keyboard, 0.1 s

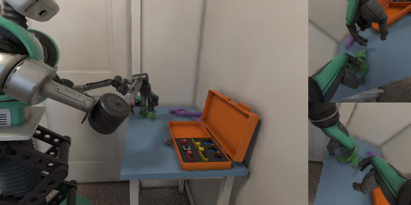R -27 339 882, 0 100 -1, 43 1 90, 45, tips 15 17 124, 24 77 125, 7 77 125, -10 41 66, -22 39 60. L -96 385 971, 4 100 -1, -98 4 -19, 26, tips 15 -26 125, 24 -67 126, 6 -68 125, -10 -40 66, -21 -39 60. Base. Camera 1175, 1 31 95, 100 -3 0

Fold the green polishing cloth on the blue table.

L> d1 s1 q3
